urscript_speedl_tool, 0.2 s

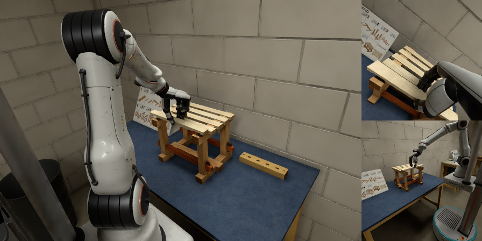R -71 494 938, 0 100 1, 69 0 73, 30, tips 21 41 176, 33 91 178, 10 92 178, -14 60 80, -31 60 73. Base. Camera 804, -5 47 88, 100 10 0

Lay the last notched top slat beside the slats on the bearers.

speedl(in_tool([-0.010, -0.005, 0.022, -0.21, -0.03, 0.00]), a=5)
rq_move(228)
set_thumb([0.000, 0.000, 0.000])
set_index([0.000, 0.000, 0.000])
set_middle([0.000, 0.000, 0.000])
set_ring([0.000, 0.000, 0.000])
set_little([0.000, 0.000, 0.000])
set_base([0.000, 0.000, 0.00])
